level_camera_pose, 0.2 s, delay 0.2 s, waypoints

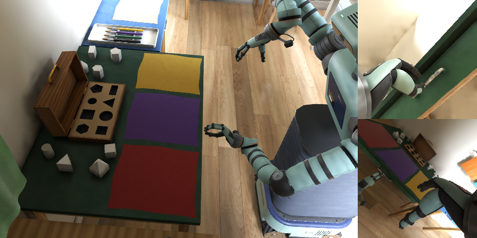R 315 727 935, 0 100 0, -100 0 3, 81, tips 13 -10 103, 18 89 104, 3 90 105. L 167 988 777, -98 18 6, 18 98 -2, 16, tips 13 -28 102, 18 -54 104, 4 -58 104. Base. Camera 1728, 4 76 65, 100 -5 0
R579682484500600500400500503081t500500500i500500500m500500500 L542747444402518506518598498016t500500500i500500500m500500500 B500500500

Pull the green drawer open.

L534747445402518506518598499027t499508502i500495501m500499501
